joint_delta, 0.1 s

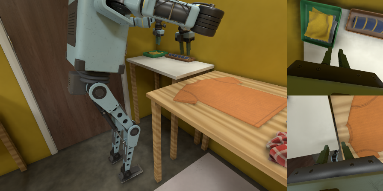R joints 78 50 -69 120 66 -94 65, 432 -225 938, 14 0 -99, -1 -100 0, 40. L joints 88 30 -70 73 59 -98 36, 598 264 941, 8 20 -98, -1 -98 -20, 22. Torso joints 476. Base. Camera -293 -889 1127, 46 77 -44, 84 -54 -6

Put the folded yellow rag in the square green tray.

R502500501501501499501500 L500501494570523471565500 B500500500
